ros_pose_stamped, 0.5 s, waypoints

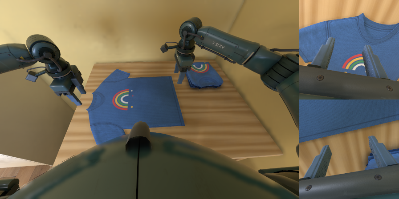R 528 -176 902, 0 1 -100, 100 -1 0, 69. L 424 265 900, 0 0 -100, 100 -1 0, 52. Base. Head -4 52. Camera 104 -5 1268, 61 -4 -79, -7 -100 0
right_pose: {position: {x: 0.5278, y: -0.1757, z: 0.9016}, orientation: {x: -0.712, y: -0.702, z: -0.002, w: 0.005}}
right_gripper: {position: 0.0689}
left_pose: {position: {x: 0.4243, y: 0.2651, z: 0.9003}, orientation: {x: 0.710, y: 0.704, z: -0.001, w: 0.000}}
left_gripper: {position: 0.0517}
base: {forward: 0.0000, left: 0.0000, turn_left: 0.000}
head: {pan: -0.069, tilt: 0.908}

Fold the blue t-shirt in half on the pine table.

right_pose: {position: {x: 0.5736, y: -0.1755, z: 0.8516}, orientation: {x: -0.711, y: -0.703, z: -0.003, w: 0.003}}
right_gripper: {position: 0.0579}
left_pose: {position: {x: 0.5299, y: 0.2604, z: 0.8551}, orientation: {x: 0.710, y: 0.704, z: 0.001, w: 0.002}}
head: {pan: -0.070, tilt: 0.907}
